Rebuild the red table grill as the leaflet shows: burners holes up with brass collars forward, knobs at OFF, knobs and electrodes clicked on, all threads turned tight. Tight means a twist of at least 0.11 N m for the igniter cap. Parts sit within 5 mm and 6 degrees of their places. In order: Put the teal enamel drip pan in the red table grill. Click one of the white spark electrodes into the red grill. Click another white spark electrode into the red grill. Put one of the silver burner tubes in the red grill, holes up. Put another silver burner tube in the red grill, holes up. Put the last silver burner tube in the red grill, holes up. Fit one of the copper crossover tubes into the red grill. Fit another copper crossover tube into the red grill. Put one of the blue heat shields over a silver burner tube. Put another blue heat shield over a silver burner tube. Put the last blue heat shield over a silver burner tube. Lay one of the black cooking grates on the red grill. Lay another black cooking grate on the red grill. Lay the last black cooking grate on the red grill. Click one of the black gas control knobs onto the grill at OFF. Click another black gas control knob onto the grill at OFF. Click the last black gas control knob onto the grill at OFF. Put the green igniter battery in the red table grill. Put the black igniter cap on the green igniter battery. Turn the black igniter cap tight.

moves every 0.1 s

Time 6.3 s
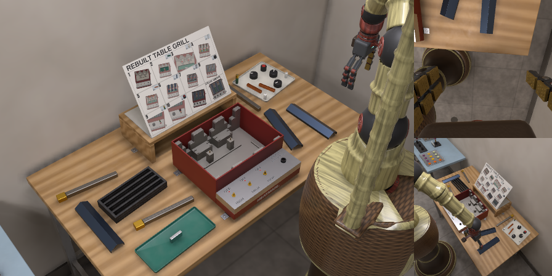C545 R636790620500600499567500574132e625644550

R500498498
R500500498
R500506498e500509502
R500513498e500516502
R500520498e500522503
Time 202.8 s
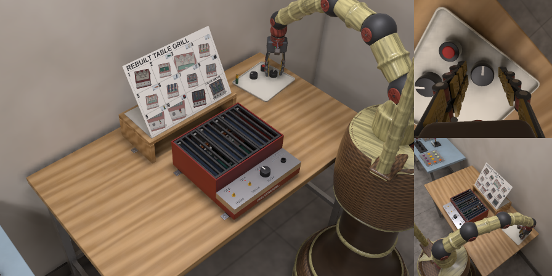C545 R578870736500600499600500495053e617735663

hold
R500497499500500500475
hold
R500498498
hold
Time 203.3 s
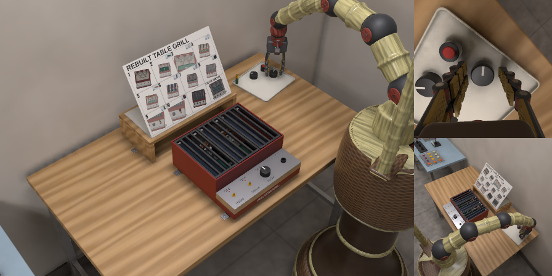C545 R577869737500600499600500495052e617735663

hold
hold
hold
hold
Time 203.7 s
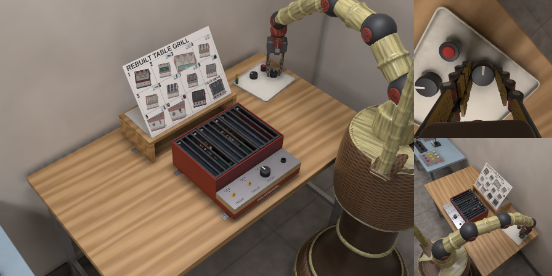C545 R577870736500600499600500495038e617735663

hold
hold
hold
hold
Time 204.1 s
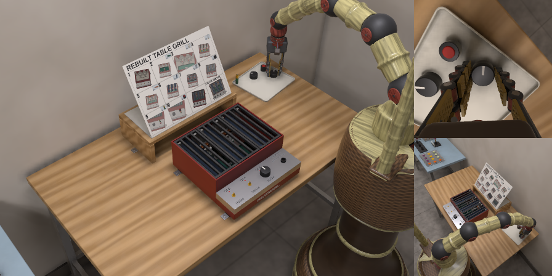C545 R577870736500600499600500495038e617735663

R500489498
R500480495
R496472482501498500500
R493471464500496500500
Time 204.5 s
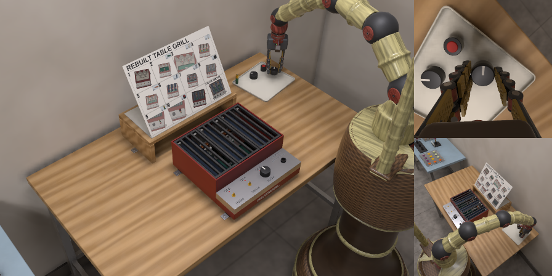C545 R577863734500600500600500496038e617729660

R489470450500495500500
R487471442499494499500
R486474439499493499500
R486477438499493500500
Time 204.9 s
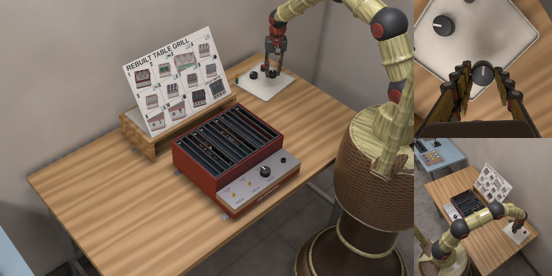C545 R572852711500600501600500505038e615711646

R487478437498492500500
R487478437498492499500
R486479437499492499500
R486481437499491500500
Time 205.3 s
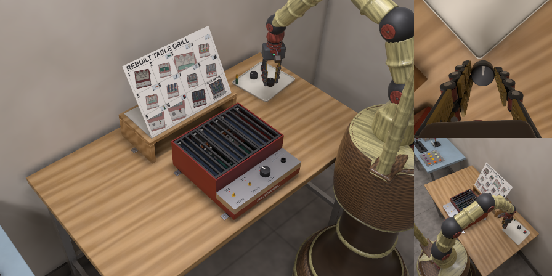C545 R566843685501600501599499516038e614697630

R486481437499491500500
R487482436498491500500
R487483436498491500500
R486484437499490500500
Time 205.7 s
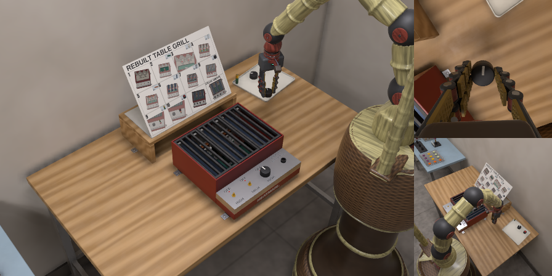C545 R561836658501600501596499529038e614687614

R486485437499490500500
R487486436499490500500
R487487436498491500500
R486487436498491500500
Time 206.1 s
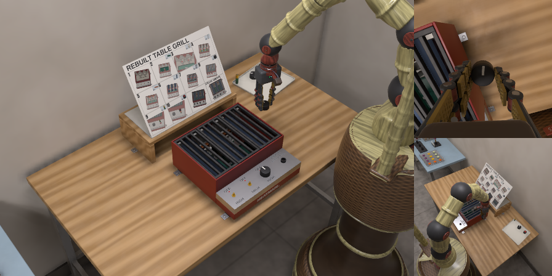C545 R555831631501600501591499542038e614681599

R486488436498490500500
R486490435499490500500
R486492435499491500500
R486493435499491500500
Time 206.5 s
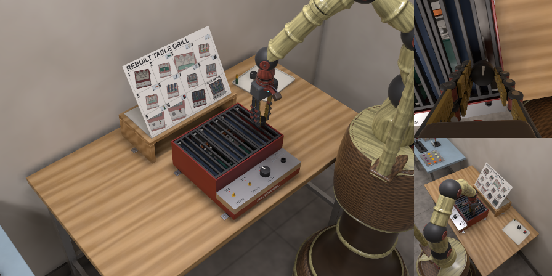C545 R549827604501600502584498554038e614678585

R486495435498491500500
R486498435498492500500
R486502435498493500500
R486507435499492501500
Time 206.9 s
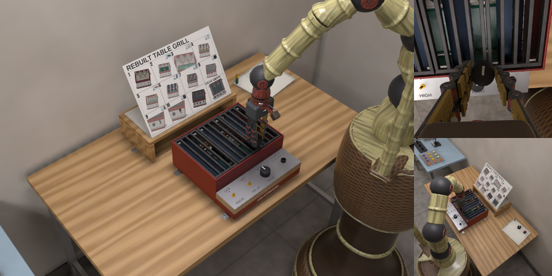C545 R543827577501600502577498564038e611678574

R486515437499493501500
R488523443498494500500
R491530457498495500500
R494533471499496501500
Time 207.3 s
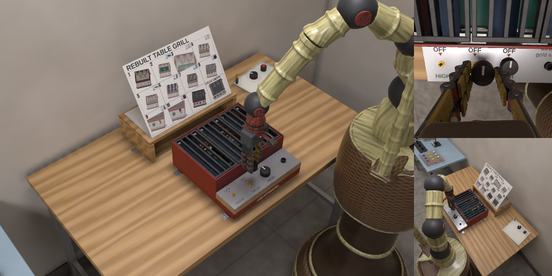C545 R538836554502600502571498571038e603685563

R497527485499497501500
R499517495499498501500
R501507500
R501501500
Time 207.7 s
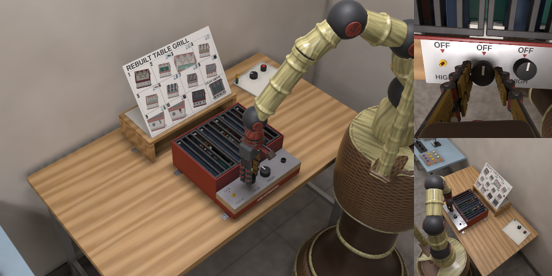C545 R537845550501600501568499573038e598690560

hold
hold
R501499500
hold
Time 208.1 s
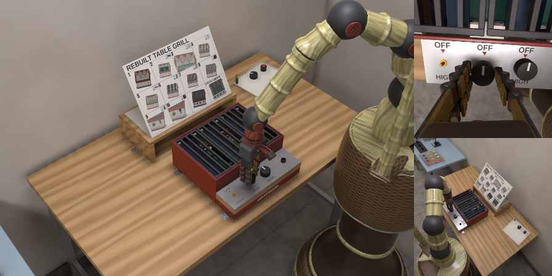C545 R537845550501600501568499573038e598690560

R502499501
R502499502
hold
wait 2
R502499501
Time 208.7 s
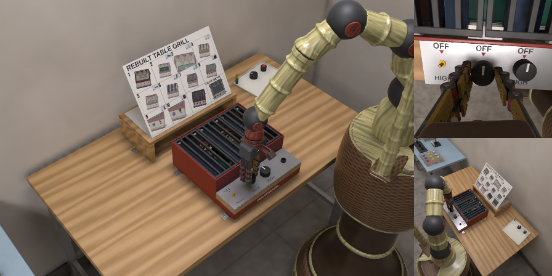C545 R537845550501600501568499573038e598690560

R501500501
R501503501
R501504500
R502505500
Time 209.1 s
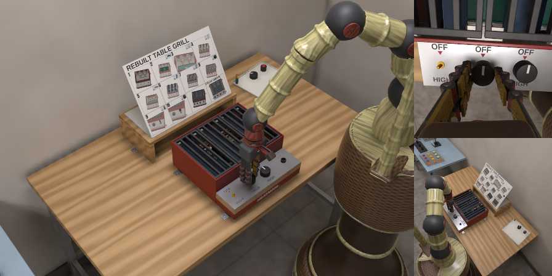C545 R537847551501600501568499573038e597691560

R501503500
R502502500
hold
R502499501
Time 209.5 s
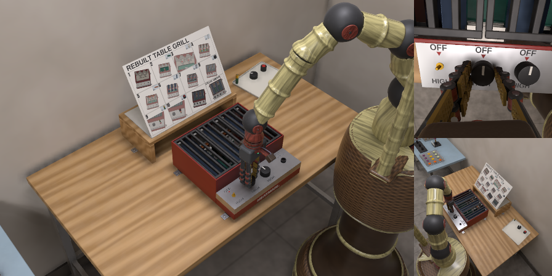C545 R537849550501600501568499573038e596692560

hold
hold
R502502501
R501505501
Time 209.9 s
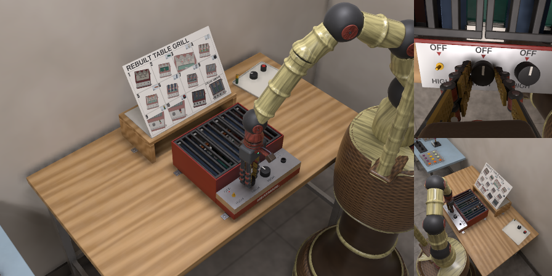C545 R537849551501600500568499573038e596693560

R502506500
R502505500
R502504501500500500500
R502504501
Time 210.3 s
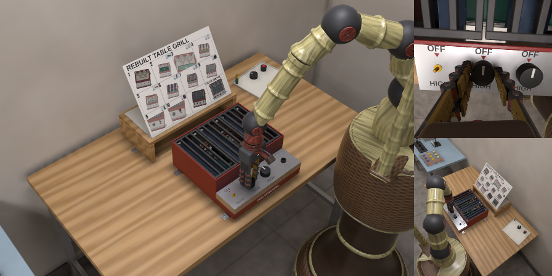C545 R537851551501600500568499573038e594694560

R502505501
R502507500
R502508500
R502508501
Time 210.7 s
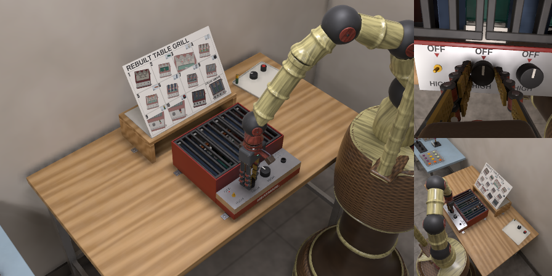C545 R537851550501600500568499573038e594695560

R502508501
hold
hold
R502505501
R502501501
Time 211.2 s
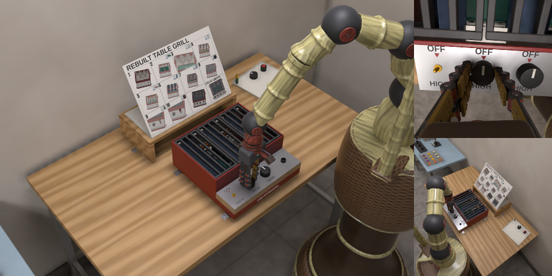C545 R537851550501600500568499573038e594695560

R502499501
R502497501
hold
hold
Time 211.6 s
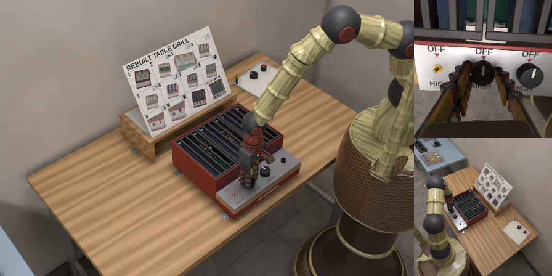C545 R537851550501600500568499573038e594694560

R502498500
hold
hold
R502498500500500500500
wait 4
R501498500500500500510
R502498500500500500509
hold
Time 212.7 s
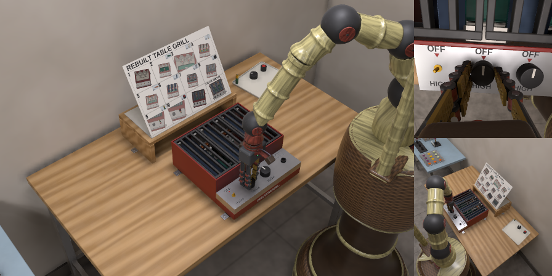C545 R537851550501600500568499573038e594694560

hold
hold
hold
R500496500
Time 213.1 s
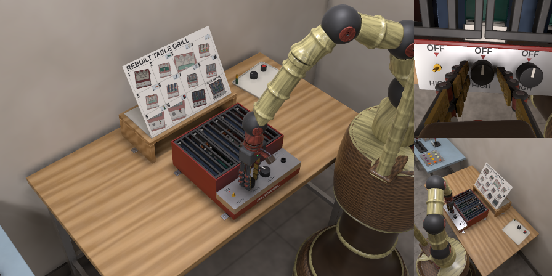C545 R537851550501600500568499573047e594694560

R501489501
R502477502500499500506
R503461507500498500500
R503451516500497500500
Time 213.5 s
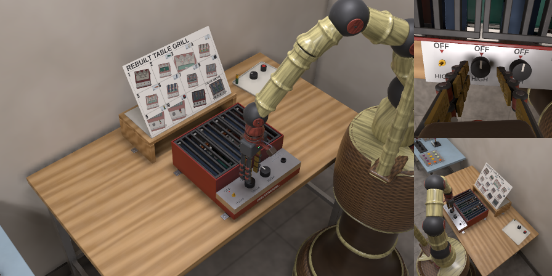C545 R537840552501600500567500574047e599688561

R505454532500496500500
R506464547500495499500
R506475558500494499500
R506484562500493499500
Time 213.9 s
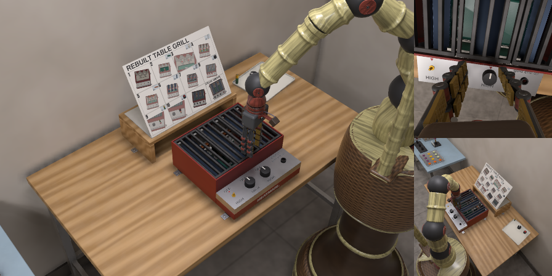C545 R539826573501600499561500579053e609679571

R508491564501493499500
R508495564501493500500
R508498564501492500500
R508501565501492500500
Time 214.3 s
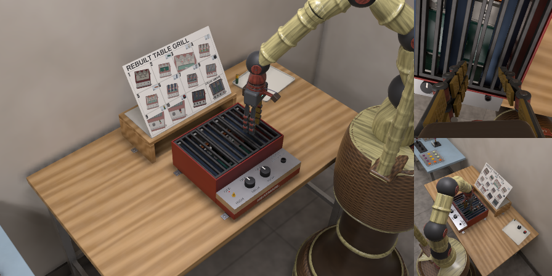C545 R542825599501600498552501586053e611678583

R508503565502492500500
R508505565502492500500
R507506564501491500500
R508508564501491500500
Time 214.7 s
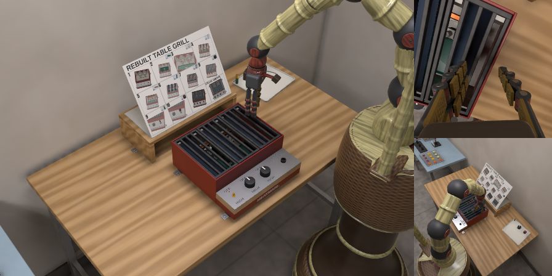C545 R544828626501600498541501591053e610681595

R508509564501491500500
R508510564502491500500
R508511564502491500500
R508512564501491501500
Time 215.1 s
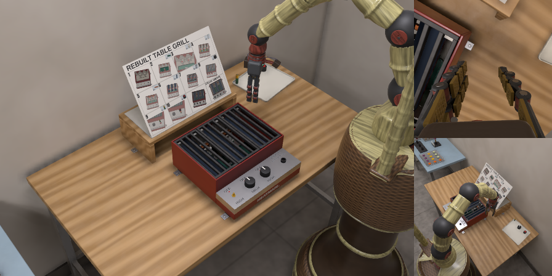C545 R546832652501600498528501596053e608688609

R508513564501492501500
R508513563501492500500
R508514563502492500500
R508514563502492501500
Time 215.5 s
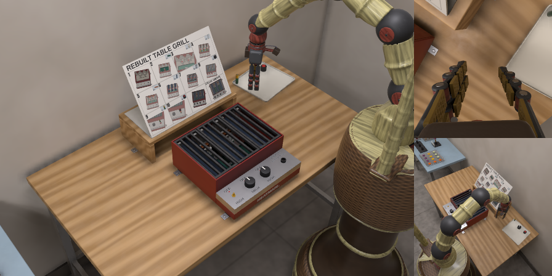C545 R549838679501600498517501599053e606697625

R508516563501492501500
R508516563501492500500
R508517562501493500500
R508517562502493500500
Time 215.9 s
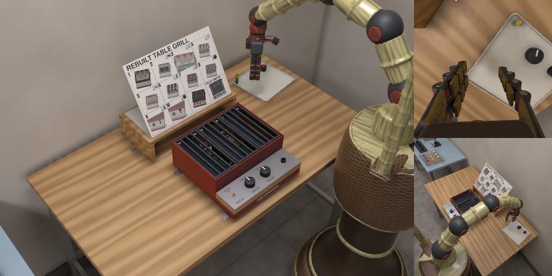C545 R551845705501600498506502600053e605710640

R508518561502493501500
R507519557501494501500
R506518549501496500500
R505515539502497500500
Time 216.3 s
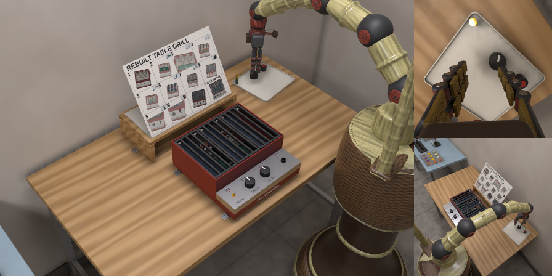C545 R553853728501600498498502600053e605727654

R504511526502498501500
R503507514502498501500
R502503505
R500500501501500500500
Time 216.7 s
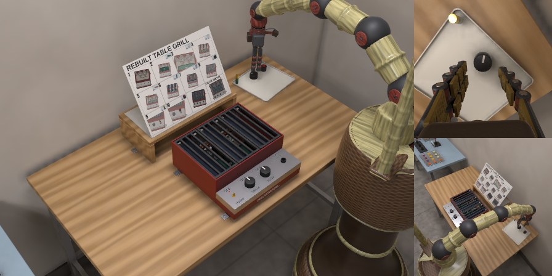C545 R554856734500600499496501600053e606734658

R500499499
hold
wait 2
R500497498
R499497497
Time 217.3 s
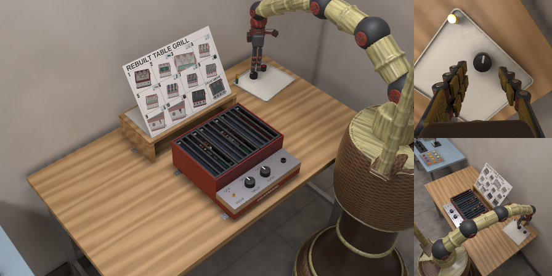C545 R554856734500600499496501600053e606735658

hold
hold
hold
R501503499
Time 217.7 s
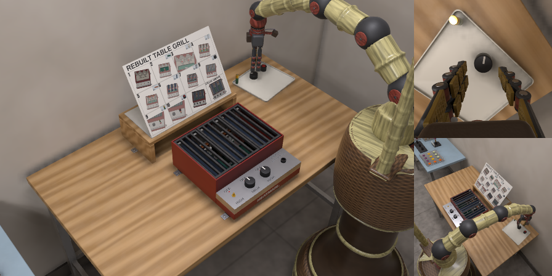C545 R553856733500600499496501600053e606734658

R500509499
R500517499
R500522499
R501521499
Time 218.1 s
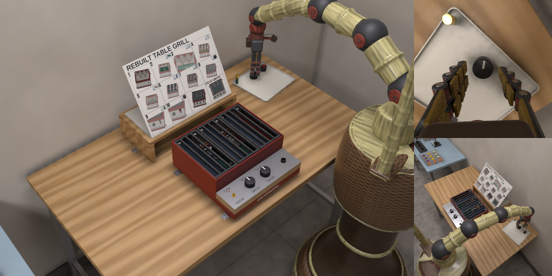C545 R553865733501600499496501600053e605740659

R501517499
R500510499
R501506498
hold
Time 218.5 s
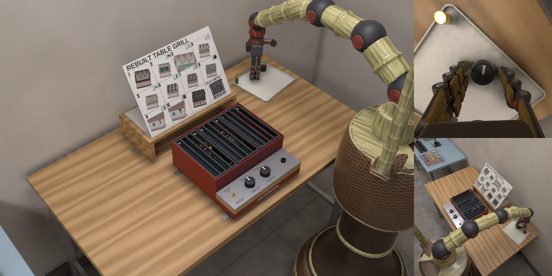C545 R553869733500600499496501600053e604744660

hold
R500498499
R500498499500500500475
hold
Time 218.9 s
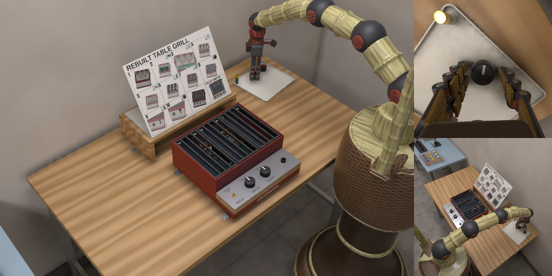C545 R553869733500600499496501600053e604744660

hold
hold
hold
hold
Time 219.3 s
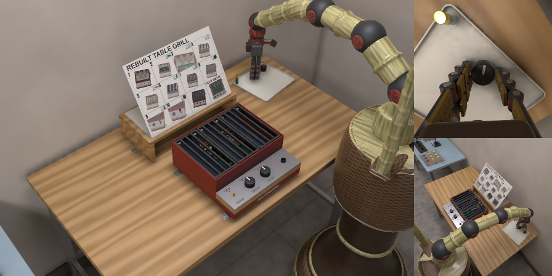C545 R553869733500600499496501600039e604744660

hold
hold
hold
hold
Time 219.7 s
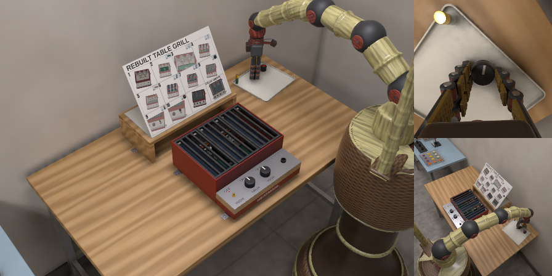C545 R553869733500600499496501600038e604744660

R501490498
R500480495
R497468483500502500500
R495463466500503500500
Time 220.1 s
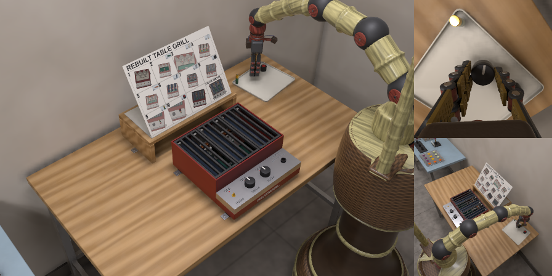C545 R553861729500600499498501600038e605737658

R493463452500504499500
R491467443499504499500
R490473439499505499500
R490475439499506499500
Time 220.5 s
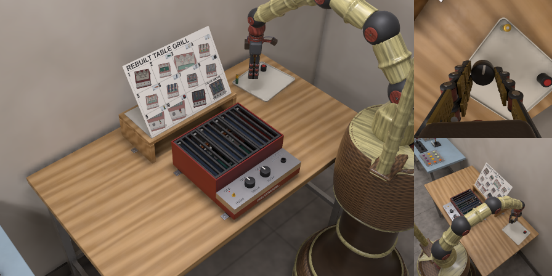C545 R549848706500600501505499600038e604716644

R490477439499506500500
R490478438498506500500
R490480437498506499500
R490481437499506499500
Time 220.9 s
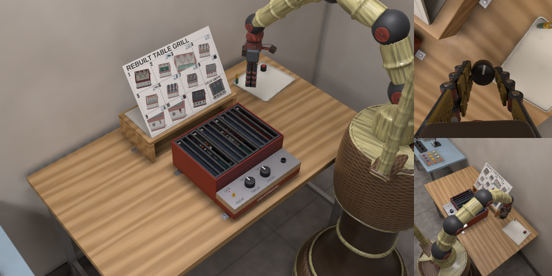C545 R545840680501600500514500599038e604702629

R490483437499507500500
R490483437499507500500
R491484437498507500500
R490484437498507500500
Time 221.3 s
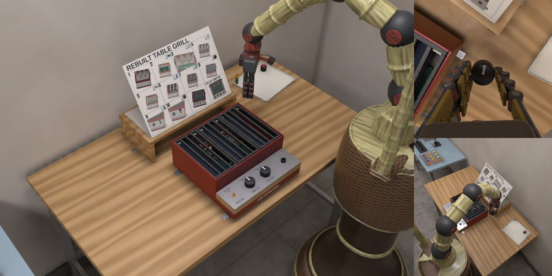C545 R541833654500600500524499597038e604692613

R490486437499507500500
R490487436499508499500
R490488436499508499500
R490488436499507500500
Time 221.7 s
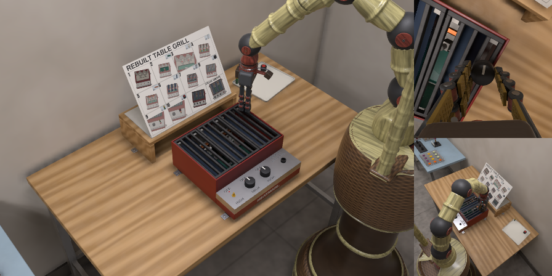C545 R536828627501600501534498594038e605685599

R490490436499507500500
R490491436498507500500
R490492436498507500500
R490493436499507500500
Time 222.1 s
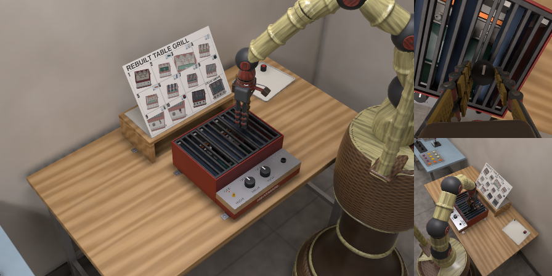C545 R532825600501600501544499590038e605682586

R490495435499507500500
R490497435499507500500
R490499435499506500500
R490502435499506501500
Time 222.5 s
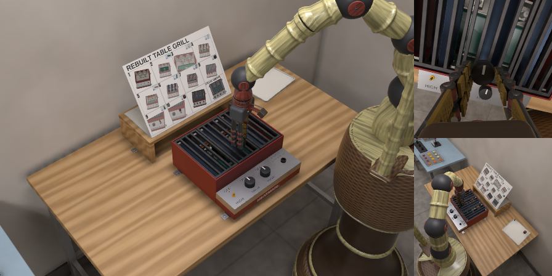C545 R528825573502600501552498585038e603682573

R489506436499506501500
R490511437499506500500
R490518440498505500500
R492525445498505500500
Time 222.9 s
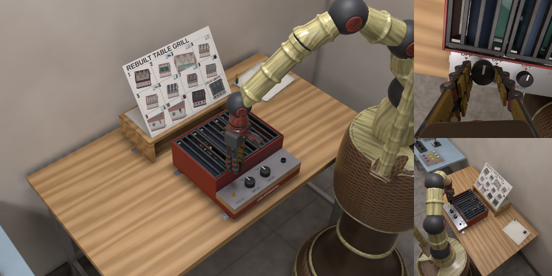C545 R523831547502600501559498581038e598687561

R494531458499504501500
R496533472499503501500
R499526486
R500516495499501501500
